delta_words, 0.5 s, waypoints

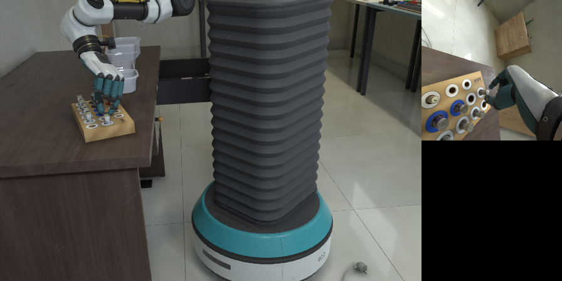R -270 339 927, -16 94 -30, 87 -1 -49, 8, tips 16 31 124, 15 63 126, 7 44 67, -10 42 59, -21 41 54. Base. Camera 1141, -1 42 91, 100 3 0

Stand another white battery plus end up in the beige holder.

R up 20 tipaway 0 open 1t500499500i499501500m499500507r500500504l500500504 B500500500
